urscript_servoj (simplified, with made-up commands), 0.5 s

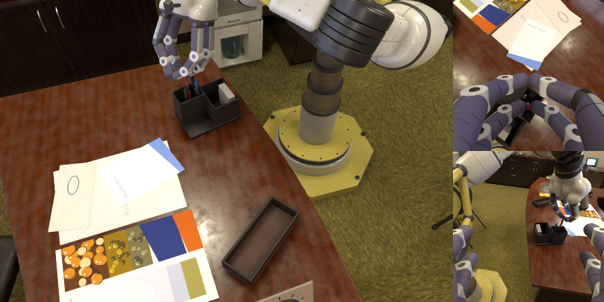R joints 58 38 9 138 -64 94 -82, 396 -216 340, 19 89 -41, 98 -17 9, 202, tips 29 -117 235, 29 116 235, -29 116 235, -29 -116 235. L joints 125 15 -94 103 -85 100 22, 665 67 215, 44 23 -87, 47 -88 0, 0, tips 29 12 234, 29 -11 234, -29 -16 235, -29 16 235. Torso joints 365. Camera 996 908 1025, -29 -52 -80, -84 53 -5
right: servoj([1.0107, 0.6631, 0.1609, 2.4126, -1.1119, 1.6410, -1.4287])
right: rq_move(0)
right: set_thumb([0.029, -0.117, 0.235])
right: set_index([0.029, 0.116, 0.235])
right: set_middle([-0.029, 0.116, 0.235])
right: set_ring([-0.029, -0.116, 0.235])
left: servoj([2.1885, 0.2703, -1.6349, 1.7970, -1.4888, 1.7475, 0.3822])
left: rq_move(255)
left: set_thumb([0.029, 0.012, 0.234])
left: set_index([0.029, -0.011, 0.234])
left: set_middle([-0.029, -0.016, 0.235])
left: set_ring([-0.029, 0.016, 0.235])
set_torso([0.365])

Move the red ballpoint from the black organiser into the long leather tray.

right: servoj([1.0164, 0.6641, 0.1589, 2.4110, -1.1106, 1.6407, -1.4265])
left: servoj([2.3457, 0.2480, -1.6737, 1.6773, -1.3599, 1.7423, 0.2685])
left: rq_move(254)
left: set_thumb([0.029, 0.010, 0.234])
left: set_index([0.029, -0.009, 0.233])
left: set_middle([-0.029, -0.009, 0.233])
left: set_ring([-0.029, 0.010, 0.233])
set_torso([0.363])
